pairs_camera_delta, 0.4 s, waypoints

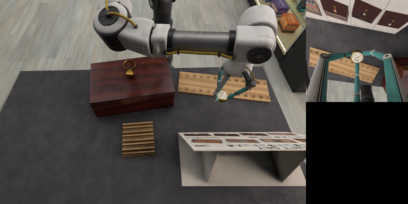R 259 -26 689, 3 53 84, -94 -28 21, 38, tips 0 -24 198, 23 13 199, -22 13 199. Base. Camera 1541, -2 -53 -85

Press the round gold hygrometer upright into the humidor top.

position x=-149 y=-71 z=+4 rotation rx=+0.5 ry=-5.6 rz=-7.5 grip=-15 thumb thumb_x=+0 thumb_y=+15 thumb_z=-5 index index_x=-21 index_y=-12 index_z=-7 middle middle_x=+21 middle_y=-13 middle_z=-7 | base forward=+0 left=+0 turn_left=+0.0
